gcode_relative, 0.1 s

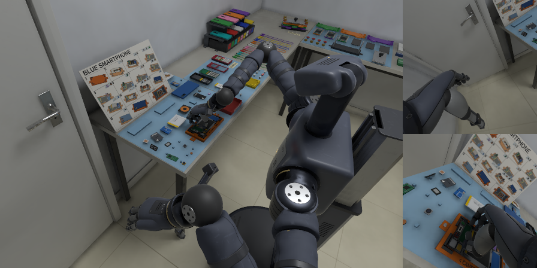R 491 -158 34, 0 4 -100, 100 -10 -1, 8, tips 18 31 107, 18 63 108, 6 43 74, -10 40 66, -21 39 59. L 365 406 218, 0 0 -100, -100 0 0, 96, tips 15 12 123, 21 -106 124, 4 -106 125, -13 -107 122, -28 -104 102. Base. Camera 203 635 800, 23 -68 -69, -93 -37 7

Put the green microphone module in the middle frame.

T1 G91 G1 X1.0 Y-19.2 Z-0.2 A-0.3 B-0.2 C5.7 S7.8
